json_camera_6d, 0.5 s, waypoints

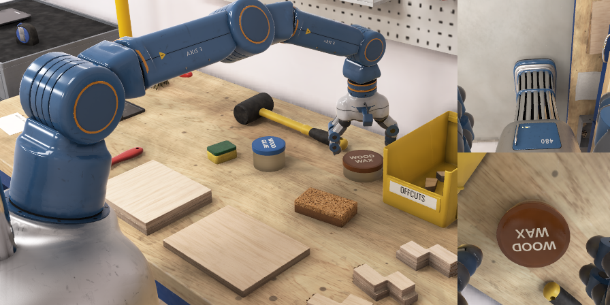R 286 -26 1479, 10 86 50, -99 5 12, 92, tips 0 -58 116, 16 56 117, -16 56 117. L -673 -130 1238, 6 89 46, 73 -35 58, 115, tips 0 72 116, 15 -71 117, -15 -71 117. Camera 1656, -6 -89 -46
{"right": {"position": [0.286, -0.026, 1.479], "rotation": [-0.079, 0.509, -0.857, -0.992, 0.047, 0.119], "gripper": 0.092, "thumb": [0.000, -0.058, 0.116], "index": [0.016, 0.056, 0.117], "middle": [-0.016, 0.056, 0.117]}, "left": {"position": [-0.673, -0.130, 1.238], "rotation": [-0.677, -0.307, 0.669, 0.734, -0.350, 0.583], "gripper": 0.115, "thumb": [0.000, 0.072, 0.116], "index": [0.015, -0.071, 0.117], "middle": [-0.015, -0.071, 0.117]}}

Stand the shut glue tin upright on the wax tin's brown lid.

{"right": {"position": [0.199, -0.054, 1.494], "rotation": [0.006, 0.492, -0.871, -0.996, 0.083, 0.040], "gripper": 0.098, "thumb": [0.000, -0.061, 0.115], "index": [0.015, 0.059, 0.117], "middle": [-0.016, 0.059, 0.117]}, "left": {"position": [-0.673, -0.130, 1.238], "rotation": [-0.677, -0.307, 0.669, 0.734, -0.350, 0.582], "gripper": 0.115, "thumb": [0.000, 0.072, 0.116], "index": [0.015, -0.071, 0.117], "middle": [-0.015, -0.071, 0.117]}}
